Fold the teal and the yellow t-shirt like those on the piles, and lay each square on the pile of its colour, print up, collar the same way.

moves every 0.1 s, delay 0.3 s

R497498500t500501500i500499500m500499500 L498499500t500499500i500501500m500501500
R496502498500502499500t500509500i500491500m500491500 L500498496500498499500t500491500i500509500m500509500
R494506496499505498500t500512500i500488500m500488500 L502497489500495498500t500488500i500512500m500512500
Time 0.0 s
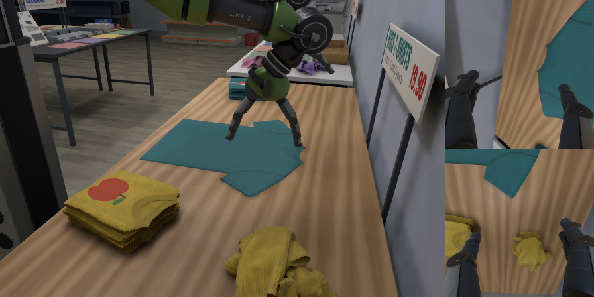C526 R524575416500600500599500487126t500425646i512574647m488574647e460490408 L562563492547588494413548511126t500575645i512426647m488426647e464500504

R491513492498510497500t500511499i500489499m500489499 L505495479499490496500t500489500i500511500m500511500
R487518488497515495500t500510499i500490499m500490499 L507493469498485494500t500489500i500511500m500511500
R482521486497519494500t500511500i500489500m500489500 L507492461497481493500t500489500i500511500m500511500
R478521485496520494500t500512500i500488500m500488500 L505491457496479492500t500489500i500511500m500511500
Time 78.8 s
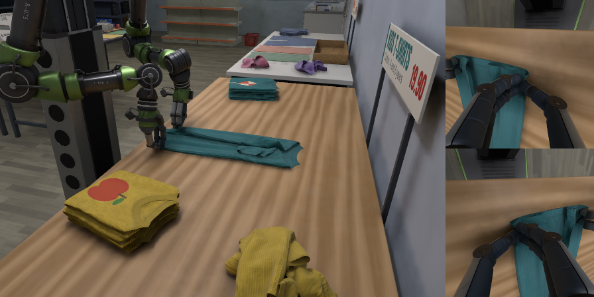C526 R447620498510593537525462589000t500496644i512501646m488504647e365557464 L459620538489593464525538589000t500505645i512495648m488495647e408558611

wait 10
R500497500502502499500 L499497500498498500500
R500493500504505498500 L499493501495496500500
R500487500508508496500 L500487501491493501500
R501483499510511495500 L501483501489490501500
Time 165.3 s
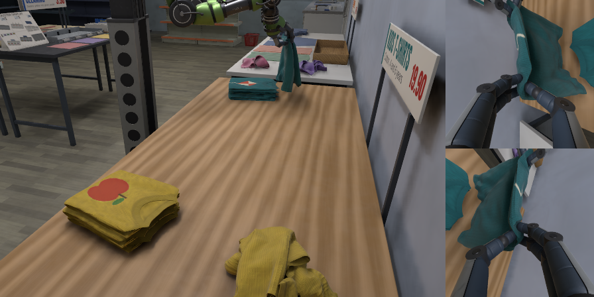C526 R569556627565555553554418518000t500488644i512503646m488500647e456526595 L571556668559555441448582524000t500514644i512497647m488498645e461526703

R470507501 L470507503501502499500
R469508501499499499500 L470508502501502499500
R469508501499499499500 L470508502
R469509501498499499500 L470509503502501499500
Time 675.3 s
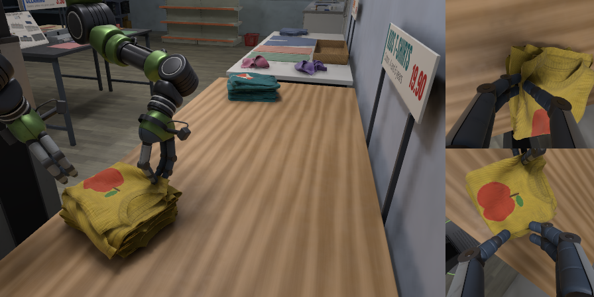C526 R420587395548588497544473414030t500476646i512523647m488523647e321524412 L464599413496599484444485418000t500513646i512495648m488495647e410524488

R511500477510517505500
R511500478510517505500
R512500479510517505500
R512500480510517505500
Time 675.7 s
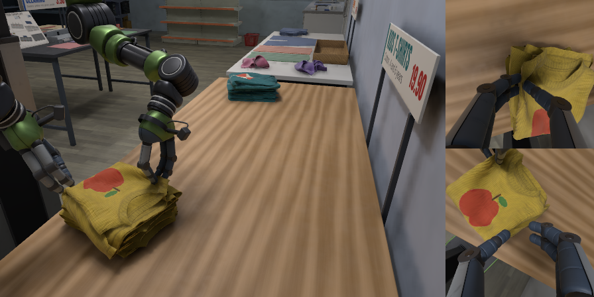C526 R424587387544590500529486405030t500476646i512523647m488523647e329526411 L464599413496599484444485418000t500513646i512495648m488495647e410524488

R512500480510517505500
R513500481509517506500
R515500481508517506500
R516501481508517506500
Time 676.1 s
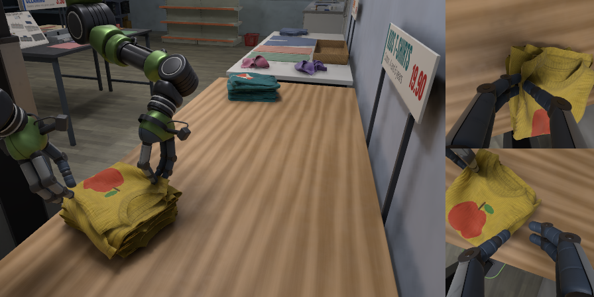C526 R428587380539592503510499401030t500476646i512523647m488523647e336526407 L464599413496599484444485418000t500513646i512495648m488495647e410524488

R516502481508518506500
R517502482508518507500
R518505483507518507500
R520510483505517507500
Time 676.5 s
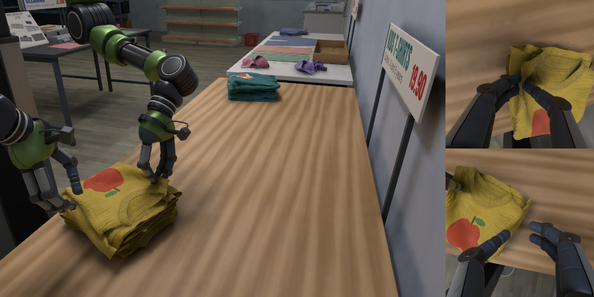C526 R433587374533594505490508401030t500476646i512523647m488523647e343526403 L464599413496599484444485418000t500513646i512495648m488495647e410524488

R520516484504517507500
R520520486503516507500
R518521489502513507500
R514518492501510505500
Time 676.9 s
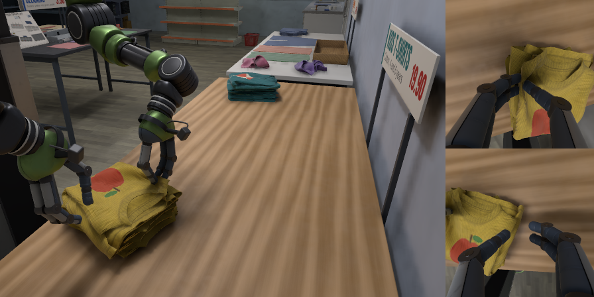C526 R439591368526596506470514406030t500476646i512523647m488523647e350525397 L464599413496599484444485418000t500513646i512495648m488495647e410524488

R510513495500507504500
hold
hold
hold
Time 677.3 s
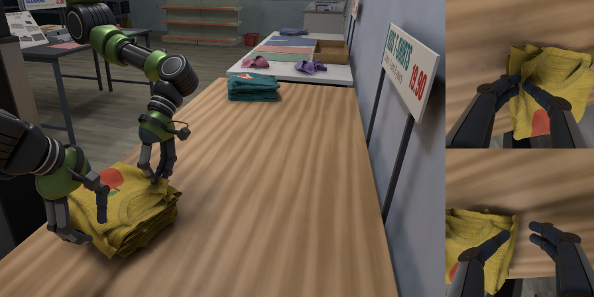C526 R444597365519598505457513411030t500476646i512523647m488523647e356524393 L464599413496599484444485418000t500513646i512495648m488495647e410524488

R499499500
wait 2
R499501501502500499500
R499503501504500499500
R499507502507501498500
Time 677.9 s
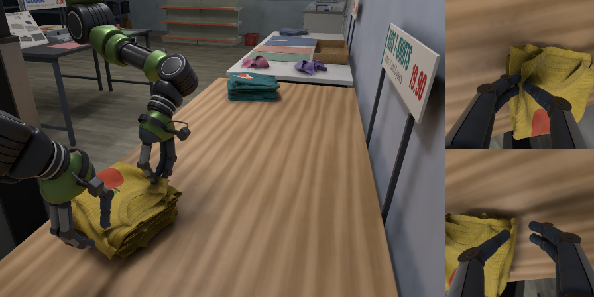C526 R445598364519598504456512411030t500476646i512523647m488523647e357524393 L464599413496599484444485418000t500513646i512495648m488495647e410524488

R499509502510501497500
R499511503512501497500
R499511503512501497500
R499511502511501497500
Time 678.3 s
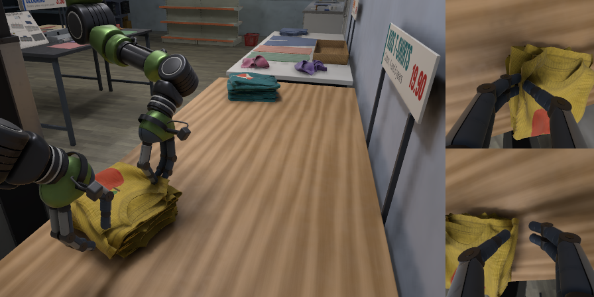C526 R445600365520597511455519413030t500476646i512523647m488523647e358523391 L464599413496599484444485418000t500513646i512495648m488495647e410524488

R499512502510501497500
R498512502509501498500
R498511502507501498500
R498511502
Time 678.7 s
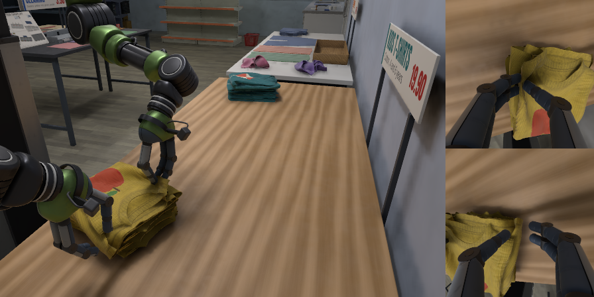C526 R445604366524594523455532416030t500476646i512523647m488523647e361522387 L464599413496599484444485418000t500513646i512495648m488495647e410524488

R498511501
R498512501
R498512500499500500500
R498511499
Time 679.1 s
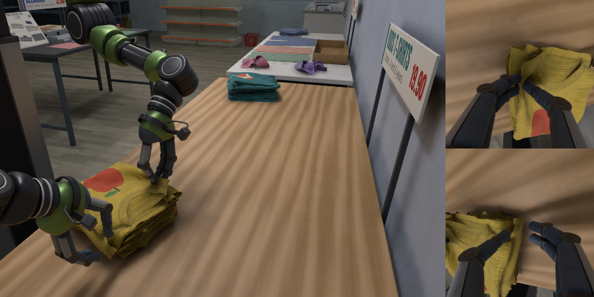C526 R445607366526592529455538419030t500476646i512523647m488523647e364520384 L464599413496599484444485418000t500513646i512495648m488495647e410524488

R497510499
R497509499
R498507499
hold
